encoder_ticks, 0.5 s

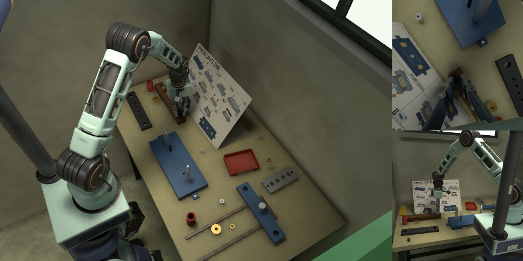R joints -34 45 -1 97 1 38 -41, 465 291 64, 0 0 -100, -96 26 0, 20. Torso joints 413. Base. Camera 91 -506 1099, 30 52 -80, 88 -48 2
1658,2563,2041,3146,2054,2482,1578,20,413,0,0,2048

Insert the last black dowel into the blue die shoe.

1658,2563,2041,3146,2054,2482,1579,0,413,0,0,2048
